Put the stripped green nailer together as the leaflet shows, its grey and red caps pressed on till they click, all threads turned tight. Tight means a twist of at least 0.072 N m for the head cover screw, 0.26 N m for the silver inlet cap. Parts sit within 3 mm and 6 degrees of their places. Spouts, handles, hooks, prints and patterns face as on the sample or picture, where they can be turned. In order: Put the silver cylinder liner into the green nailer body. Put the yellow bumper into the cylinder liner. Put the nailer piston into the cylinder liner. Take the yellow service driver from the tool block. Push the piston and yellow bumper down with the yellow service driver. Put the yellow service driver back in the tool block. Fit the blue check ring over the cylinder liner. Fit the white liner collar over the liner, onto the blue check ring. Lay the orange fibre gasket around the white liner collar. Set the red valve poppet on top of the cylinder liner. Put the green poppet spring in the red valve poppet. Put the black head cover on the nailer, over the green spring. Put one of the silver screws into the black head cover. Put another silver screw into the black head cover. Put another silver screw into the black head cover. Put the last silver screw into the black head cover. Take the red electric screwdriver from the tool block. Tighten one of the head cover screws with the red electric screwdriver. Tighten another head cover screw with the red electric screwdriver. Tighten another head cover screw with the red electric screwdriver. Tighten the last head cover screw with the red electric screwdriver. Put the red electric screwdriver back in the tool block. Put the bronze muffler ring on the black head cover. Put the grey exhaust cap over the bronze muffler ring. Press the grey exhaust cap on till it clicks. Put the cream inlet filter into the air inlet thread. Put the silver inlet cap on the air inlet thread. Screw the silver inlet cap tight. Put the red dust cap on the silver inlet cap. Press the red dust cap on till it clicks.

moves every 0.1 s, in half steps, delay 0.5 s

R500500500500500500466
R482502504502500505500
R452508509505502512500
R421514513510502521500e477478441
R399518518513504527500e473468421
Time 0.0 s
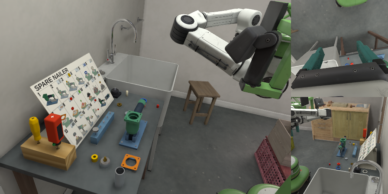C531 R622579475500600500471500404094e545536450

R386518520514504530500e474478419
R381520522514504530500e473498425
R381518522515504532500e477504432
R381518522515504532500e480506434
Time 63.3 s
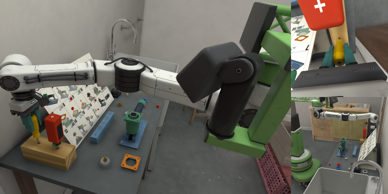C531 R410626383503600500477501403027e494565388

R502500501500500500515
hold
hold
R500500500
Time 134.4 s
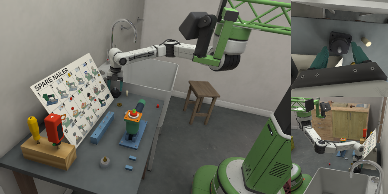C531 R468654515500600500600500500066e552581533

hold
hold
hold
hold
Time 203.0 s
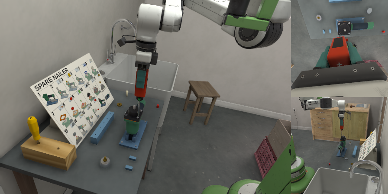C531 R505581406499600500513500599046e541504482

hold
hold
hold
hold
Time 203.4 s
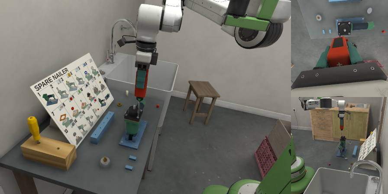C531 R505581406499600500513500599046e541504482

hold
hold
hold
hold
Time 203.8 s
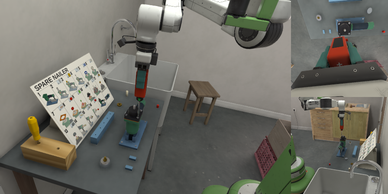C531 R505581406499600500513500599046e541504482

hold
hold
hold
hold
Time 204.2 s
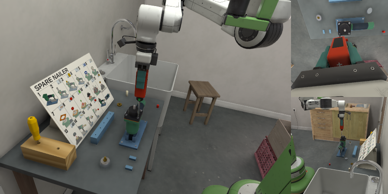C531 R505582406499600500512500599046e541504482

hold
hold
hold
hold
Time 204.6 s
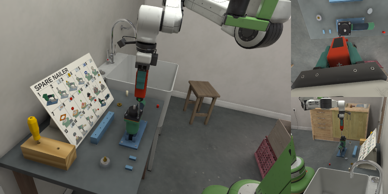C531 R505582406499600500512500599046e541504482

hold
hold
R502492501500498500500
R502470501500494500500
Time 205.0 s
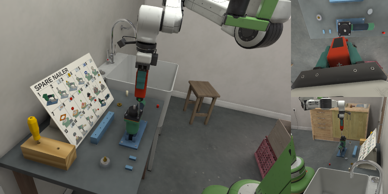C531 R505582406498600500511500599046e541504483

R502438505500494500500e518456500
R506424514e530446507
R511442539e551462524
R518474561e564486537
R515516557e551514536
R510544537e526530524
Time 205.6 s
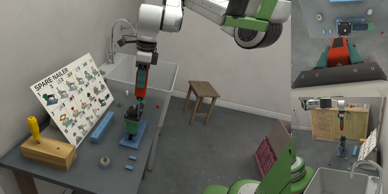C531 R506580406498600500509500600046e542503483

R505546516e505530512
R502532505e496520503
R502516501e497510501
Re500502500
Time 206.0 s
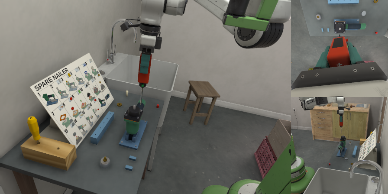C531 R508569414498600500507500600046e552496487

hold
hold
hold
R496504498
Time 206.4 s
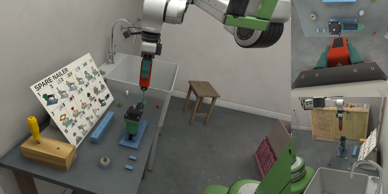C531 R509577419499600500507500600046e555501490

R495510497499500502500
R496512498
R500512500
R501512498
R501514498
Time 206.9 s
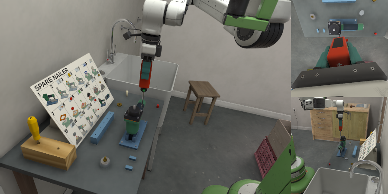C531 R509578419498600500507500600046e555502491

R500520500
R500524500
R501526498
hold
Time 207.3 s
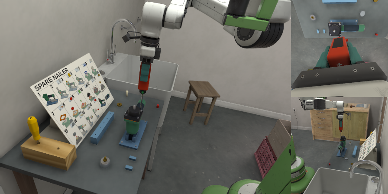C531 R508580419498600500507500600046e554504491

hold
hold
hold
hold
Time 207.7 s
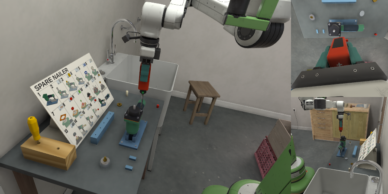C531 R508581419498600501507499600046e553504490

hold
hold
hold
hold
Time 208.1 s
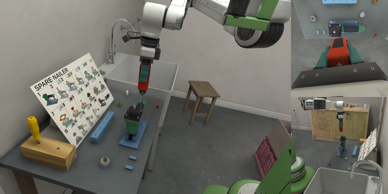C531 R508581419496600501507499600046e553504490

R503522499
hold
hold
hold
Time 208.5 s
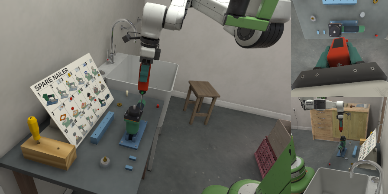C531 R508581419496600501507499600046e553504490

hold
hold
hold
hold
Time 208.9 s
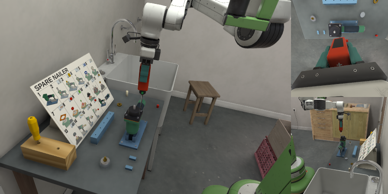C531 R508581419496600501507500600046e553505491

hold
hold
hold
hold
